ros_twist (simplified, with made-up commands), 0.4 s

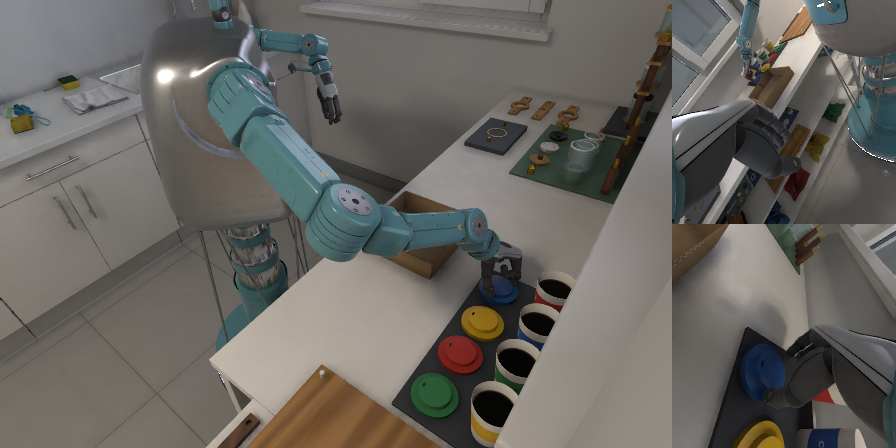R 524 -468 35, 6 -25 -97, 98 18 2, 32, tips 15 14 124, 15 79 125, 6 44 65. L 327 248 164, 0 0 -100, -18 98 0, 29, tips 15 -25 124, 21 -69 125, 4 -69 125. Base. Camera 53 -985 743, 16 76 -63, 96 -27 -7

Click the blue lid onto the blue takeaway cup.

right_twist: {linear: {x: -0.005, y: -0.005, z: 0.048}, angular: {x: 0.00, y: 0.00, z: 0.00}}
right_gripper: {position: 0.016}
right_thumb: {thumb_x: 0.002, thumb_y: 0.009, thumb_z: -0.001}
right_index: {index_x: 0.000, index_y: -0.009, index_z: -0.001}
right_middle: {middle_x: 0.000, middle_y: 0.002, middle_z: -0.001}
left_twist: {linear: {x: 0.000, y: 0.000, z: 0.000}, angular: {x: 0.00, y: 0.00, z: 0.00}}
left_gripper: {position: 0.030}
left_thumb: {thumb_x: 0.000, thumb_y: 0.000, thumb_z: 0.000}
left_index: {index_x: 0.000, index_y: 0.000, index_z: 0.000}
left_middle: {middle_x: 0.000, middle_y: 0.000, middle_z: 0.000}
cmd_vel: {linear: {x: 0.000, y: 0.000}, angular: {z: 0.000}}
